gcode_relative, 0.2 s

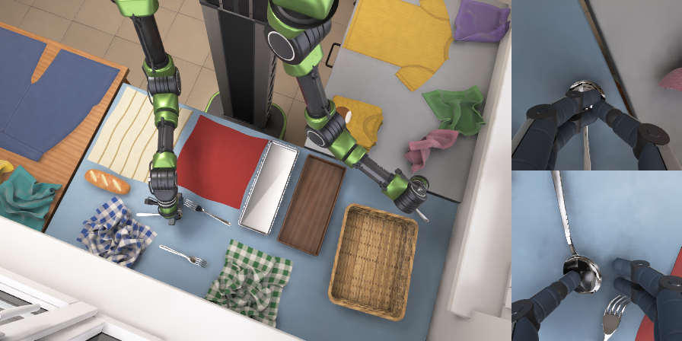R 550 -15 24, 0 0 -100, -96 -27 0, 34, tips 0 -26 146, 12 25 147, -12 25 147. L 173 761 37, -13 7 -99, -85 51 15, 0, tips 0 4 145, 12 -5 146, -12 -5 146. Base. Camera 583 305 1268, -22 -8 -97, -36 93 1

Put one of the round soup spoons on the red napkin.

T1 G91 G1 X0.0 Y-0.1 Z-3.4 A0.0 B0.0 C0.0 S34.3
